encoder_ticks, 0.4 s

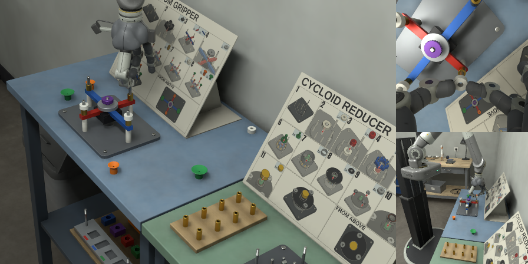R joints -36 41 -16 115 13 32 -64, 499 178 122, -1 -2 -100, 49 87 -3, 14, tips 0 -22 159, 30 95 176, 0 16 160, -30 96 176. Torso joints 921. Camera 224 -1316 962, 25 80 -55, 96 -27 5
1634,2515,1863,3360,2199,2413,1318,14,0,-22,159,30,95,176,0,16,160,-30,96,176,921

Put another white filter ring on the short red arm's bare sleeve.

1635,2522,1866,3356,2201,2409,1319,0,0,-9,151,30,95,176,0,-3,149,-30,95,176,921
